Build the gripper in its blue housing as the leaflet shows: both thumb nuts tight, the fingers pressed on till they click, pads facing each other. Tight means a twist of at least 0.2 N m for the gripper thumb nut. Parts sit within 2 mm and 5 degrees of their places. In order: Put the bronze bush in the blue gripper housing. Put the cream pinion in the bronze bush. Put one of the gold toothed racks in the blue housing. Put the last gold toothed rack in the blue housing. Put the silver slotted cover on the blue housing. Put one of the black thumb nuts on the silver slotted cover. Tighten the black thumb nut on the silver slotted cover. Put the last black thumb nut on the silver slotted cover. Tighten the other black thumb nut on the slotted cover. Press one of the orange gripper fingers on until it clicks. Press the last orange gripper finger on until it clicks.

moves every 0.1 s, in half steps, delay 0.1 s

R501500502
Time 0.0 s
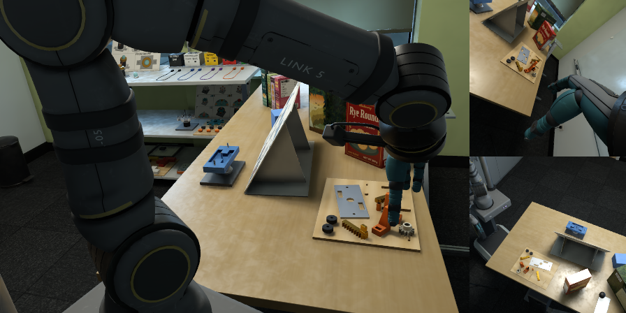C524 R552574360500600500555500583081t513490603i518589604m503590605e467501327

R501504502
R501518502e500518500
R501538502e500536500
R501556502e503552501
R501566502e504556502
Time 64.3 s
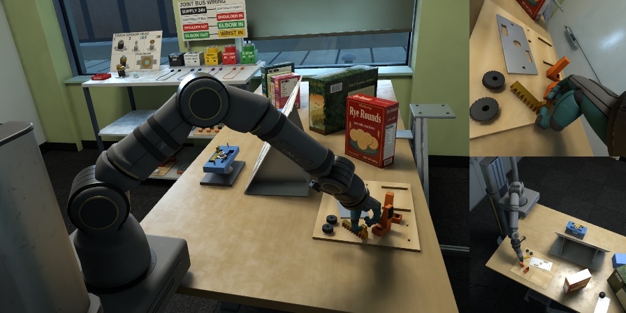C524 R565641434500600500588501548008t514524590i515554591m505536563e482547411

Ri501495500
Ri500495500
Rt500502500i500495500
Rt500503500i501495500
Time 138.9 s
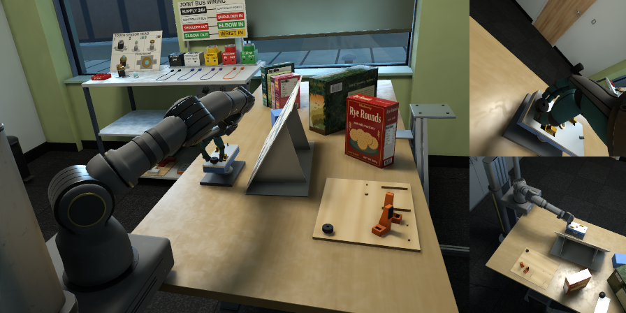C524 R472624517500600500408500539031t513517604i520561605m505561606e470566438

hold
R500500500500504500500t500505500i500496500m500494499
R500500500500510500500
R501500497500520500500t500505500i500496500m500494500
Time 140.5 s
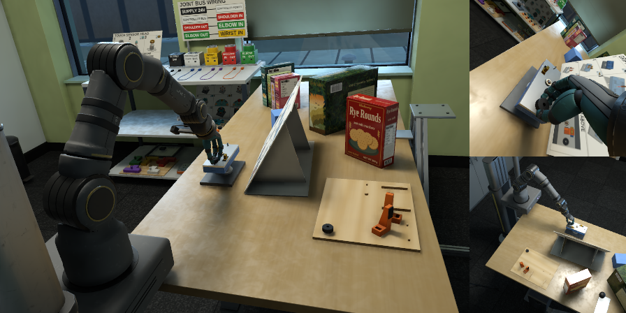C524 R472624517499600498548502588018t512523604i520555605m505554605e439532433

R495496503502636496500
R497498502501650494500
R497500502500660493500
R498500501499662494500
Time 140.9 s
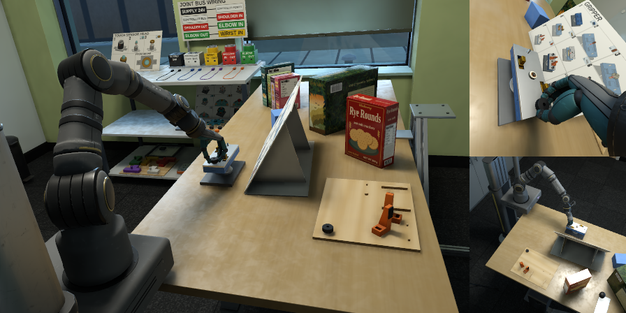C524 R472624517498600499594503534018t512523604i521555605m505554605e419537443

R499500503500664496500
R499500503498636497500
R498502501499588498500
Rt505515496
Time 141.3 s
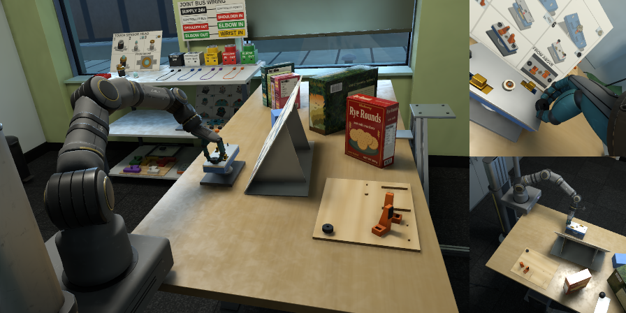C524 R472624517500600500588500453018t511523604i520554605m505554605e416554456

R500500500500516500500
hold
R501500502
hold
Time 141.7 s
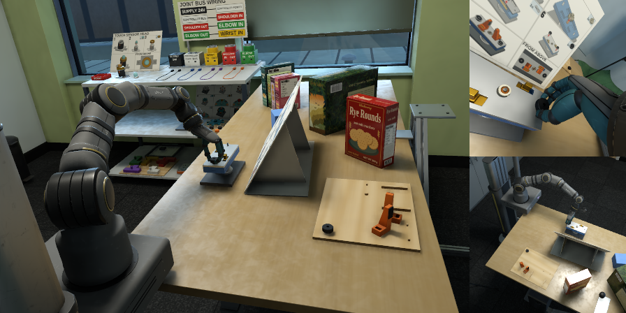C524 R472624517500600500582500443018t512523604i520555605m505553605e418559459

hold
R501500502500496500500t503511497i499495499m500495498
R498500501500486500500t501504499i499498499m500498499
R498498501500448500500t500499500i500501500m500501500
R498494501500406500500t500499500i500501500m500501500
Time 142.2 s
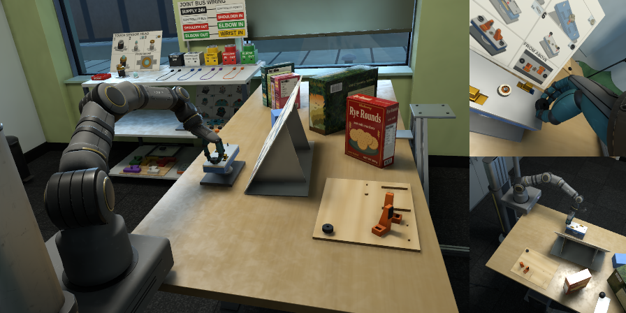C524 R472624517500600500584500446020t512522604i520555605m505554605e418559459

R498494501500374500500t500498500i500502500m500502500
R498494501500358500500t500498500i500503500m500502500
R498494501500354500500t500496500i500504500m500504500
R500494500500354500500t500497500i500502500
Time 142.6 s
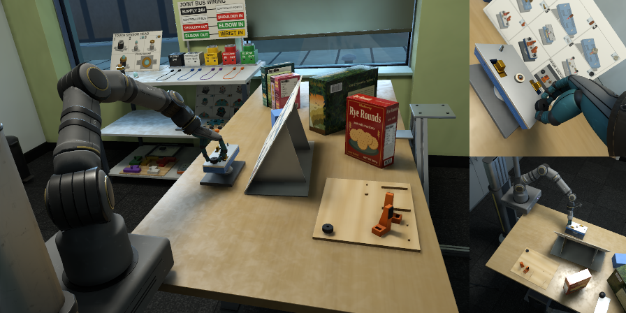C524 R472624517499600500600501508025t512520604i520558605m505557605e413545451

R501494502500360500500i500501500m500504500
R503494501503370501500t501499500i500501500
R504492502503384501500t501500500
R506490501504396500500
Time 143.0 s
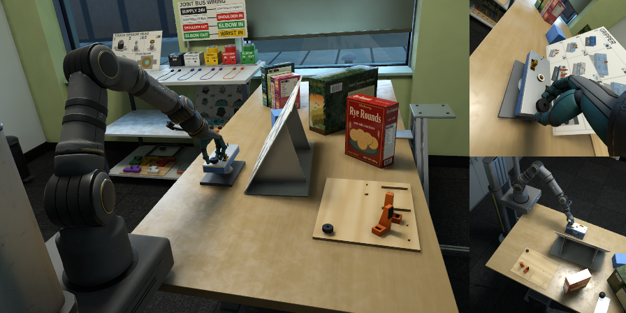C524 R471624517499600498567502575030t512518604i520560605m505561606e425534439

R507490503504398500500m501500500e647510434
R508490502503394501500
R506494501502382503500
R507494500503370505500
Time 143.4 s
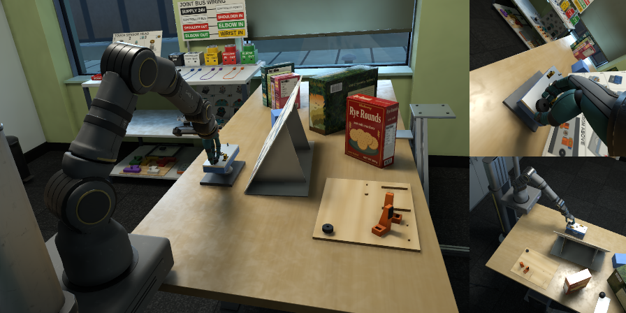C524 R471624517501600497515502599031t512518604i520561605m506561605e447533430

R504496500504360507500
R506496499506356506500
R504500500503354505500
R504504500503358505500
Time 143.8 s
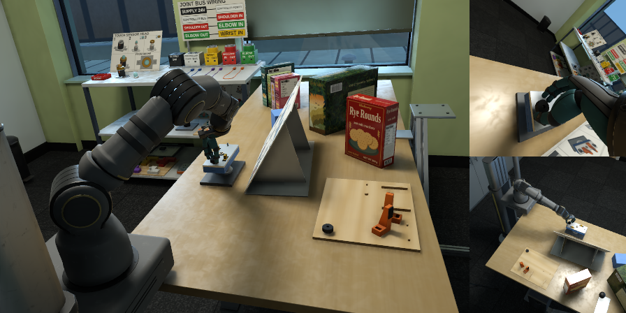C524 R471624517502600499443502582031t512518604i520561605m506561605e468549425

R503506498500392504500
hold
hold
hold
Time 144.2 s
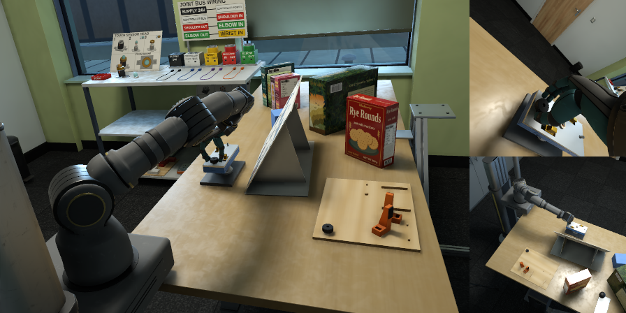C524 R472624517500600501408500540031t512518604i520561605m506561605e471565436

R502500499498498501500
hold
hold
hold
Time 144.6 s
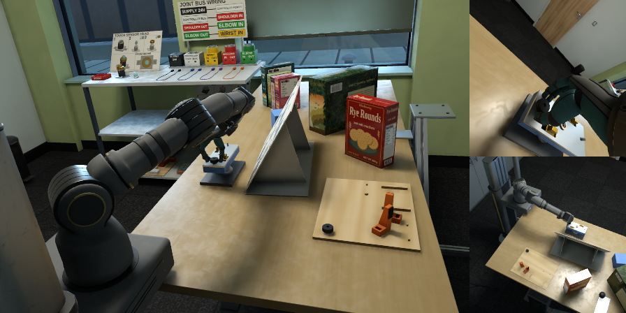C524 R472624517500600500408500538031t512518604i520561605m506561605e470566437

R500498500500504500500t500505500i500496500m500494500
R500498500500510500500
R500500500500520500500t500505500m500494499
R502500499500534500500t500504500i500496500m500494499
R502498499500572500500t500499500m500499500
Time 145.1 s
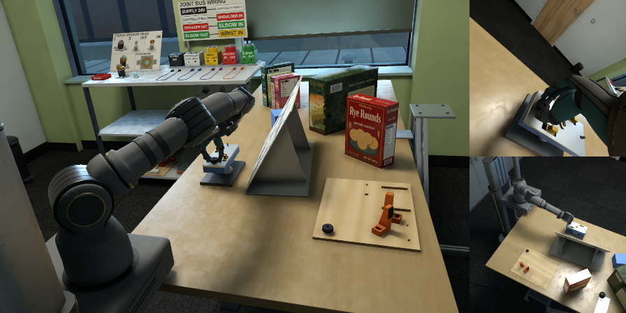C524 R472624517500600500409500542023t512521605i520557605m506556606e471565436

R503498498500610500500i500496500
R503494498500642500500t501504499i499500500m499498499
R504494500500656500500t501511498i499497499m499495498
R503494501500652500500t502516496i499495498m499492497
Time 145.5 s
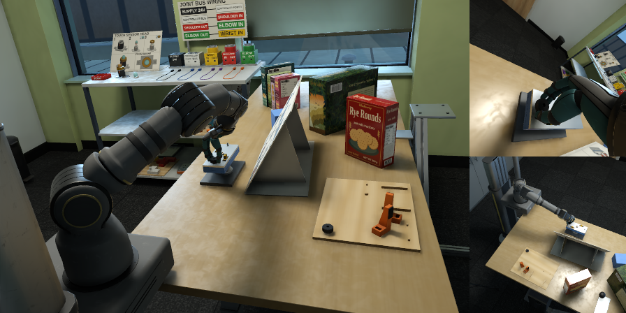C524 R472624517500600499439501579022t512521605i521555605m506556606e471553427

R503494501502642499500t502515496i499493498
R501492502503626498500t502515496i499493498
R501490502503612498500e343448555
R499492503503606498500e351474555
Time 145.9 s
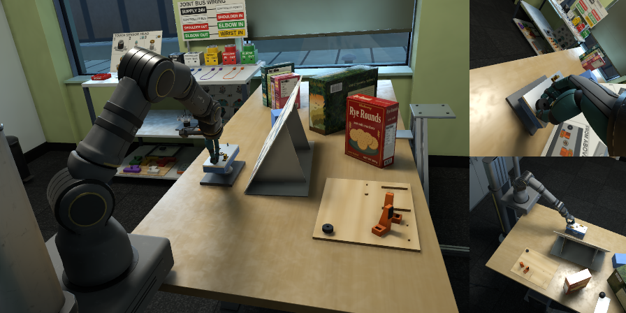C524 R472625517500600498514503599018t511523604i520555605m505554605e452535428

R499492503503606498500m500493498
R498494504503618498500
R497496502502636496500
R497498502501650494500
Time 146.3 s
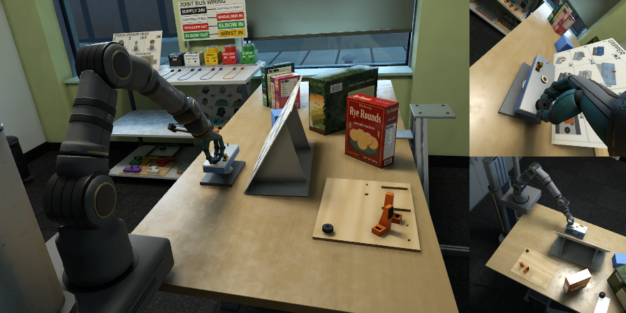C524 R472624517498600499572503569018t511524604i520555605m505554605e424534440

R496500500500660493500
R498502501499662494500
R501500502500664496500
R500502500499636498500
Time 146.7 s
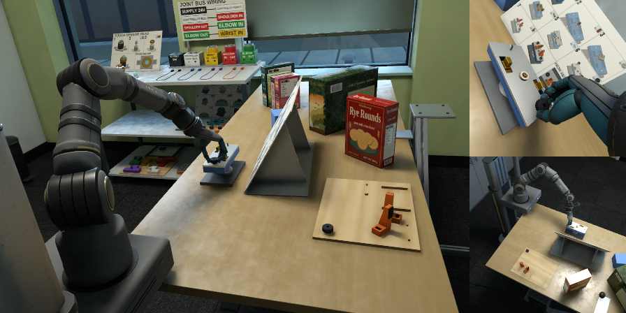C524 R472624517499600500600501501018t511523604i520554605m505554605e414544450

R498502501499590498500
Rt505515495
hold
hold
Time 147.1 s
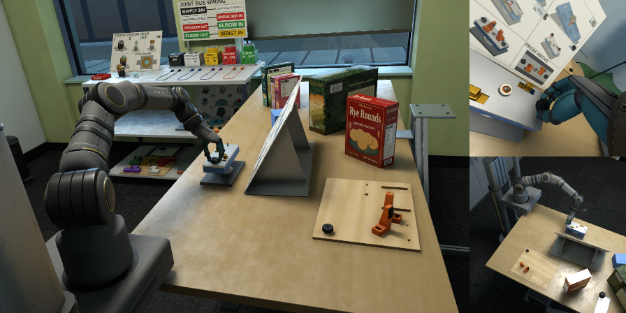C524 R472624517500600501583500445018t510523604i520554605m505554605e418559459

R500500500
Rt503511498i499495499m500494498
R500500500500496500500t501504499i500498499m500498499
R500500500500486500500t500499500i500501500m500501500
